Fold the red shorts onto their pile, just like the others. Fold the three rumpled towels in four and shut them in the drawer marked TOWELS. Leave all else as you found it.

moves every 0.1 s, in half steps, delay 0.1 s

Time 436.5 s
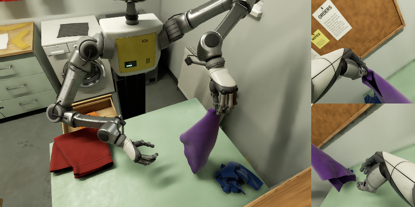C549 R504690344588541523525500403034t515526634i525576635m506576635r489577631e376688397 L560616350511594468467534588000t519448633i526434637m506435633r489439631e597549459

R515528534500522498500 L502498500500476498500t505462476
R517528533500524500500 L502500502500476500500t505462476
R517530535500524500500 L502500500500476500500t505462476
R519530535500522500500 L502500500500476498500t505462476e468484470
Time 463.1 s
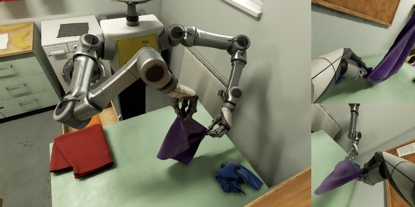C549 R528621346509595471593503536000t518545634i527554636m508555637r489552631e430622347 L574685370429567479481510598000t519448633i525434637m506436632r489439631e626628485

R502490508493484505500t506542476 L485522499500506508500t505463477m500504499
R499492504494488503500t506542475 L490516502501504506500t505463477
Rt506542475 L494508501500502502500t505463477
Rt506541475 Lt505463477
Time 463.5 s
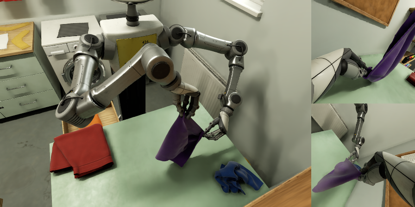C549 R529620347509594466588508547000t518546634i527555636m508555637r489552631e432619348 L571689369423561483485508598000t519447633i525433637m506436632r489439631e625634484

Rt506541476 L498500502t505463477i495531486
Rt506541476 Lt505463477
Rt506542476 Lt505463477
Rt506542475 Lt505464477
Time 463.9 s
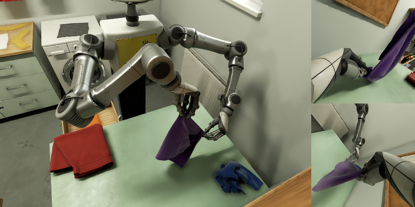C549 R529620347509594466588509548000t518546634i527555636m508555637r489552631e432619348 L571689369423561483485508598000t519447633i526434637m506436632r489439631e625635484

Rt506542475 Lt505464477
Rt506541475 Lt505464477
Rt506541476 Lt505464477
Rt506541476 Lt505464477
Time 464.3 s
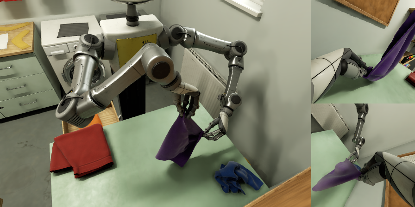C549 R529620347509594466588508548000t518546634i527555636m508555637r489552631e432619348 L571689369423561483485508598000t519447633i527434637m506436632r489439631e625635484

Rt506542476 Lt505464477
Rt506542476 Lt505464477
Rt506541475 Lt505464477
Rt506541476i491473486 Lt505464477
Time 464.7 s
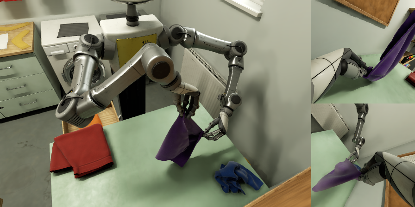C549 R529620347509594466588508548000t518546634i527555636m508555637r489552631e432619348 L571689369423561483485508598000t519447633i527434637m506436632r489439631e625635484

Rt506542476 Lt505464477
Rt506542476 Lt505464477
Rt506542476 Lt505464477
Rt506542476 Lt504465479i494530487
Rt506542476 Lt502480489i495520492m501500500r500496501
